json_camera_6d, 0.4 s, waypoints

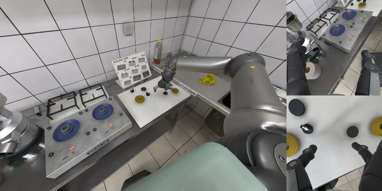R 151 -48 816, -5 40 92, 98 -15 12, 83, tips 0 -51 145, 23 102 129, 0 49 146, -23 103 129. L -528 268 177, 13 -24 96, 90 44 -1, 126, tips 0 76 145, 23 -74 147, 0 -74 147, -23 -74 147. Base. Head -24 45. Camera 1475, 0 -71 -71
{"right": {"position": [0.151, -0.048, 0.816], "rotation": [-0.186, -0.906, 0.381, 0.981, -0.151, 0.120], "gripper": 0.083, "thumb": [0.000, -0.051, 0.145], "index": [0.023, 0.102, 0.129], "middle": [0.000, 0.049, 0.146], "ring": [-0.023, 0.103, 0.129]}, "left": {"position": [-0.528, 0.268, 0.177], "rotation": [0.417, -0.866, -0.276, 0.899, 0.437, -0.013], "gripper": 0.126, "thumb": [0.000, 0.076, 0.145], "index": [0.023, -0.074, 0.147], "middle": [0.000, -0.074, 0.147], "ring": [-0.023, -0.074, 0.147]}, "base": [0.000, 0.000, 0.000], "head": [-0.413, 0.786]}

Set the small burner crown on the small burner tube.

{"right": {"position": [0.295, -0.084, 0.881], "rotation": [0.084, -0.917, 0.391, 0.995, 0.053, -0.089], "gripper": 0.084, "thumb": [0.000, -0.052, 0.145], "index": [0.023, 0.102, 0.130], "middle": [0.000, 0.049, 0.146], "ring": [-0.023, 0.103, 0.130]}, "left": {"position": [-0.528, 0.267, 0.177], "rotation": [0.417, -0.866, -0.275, 0.899, 0.437, -0.013], "gripper": 0.126, "thumb": [0.000, 0.076, 0.145], "index": [0.023, -0.074, 0.147], "middle": [0.000, -0.074, 0.147], "ring": [-0.023, -0.074, 0.147]}, "base": [0.000, 0.000, 0.000], "head": [-0.413, 0.786]}
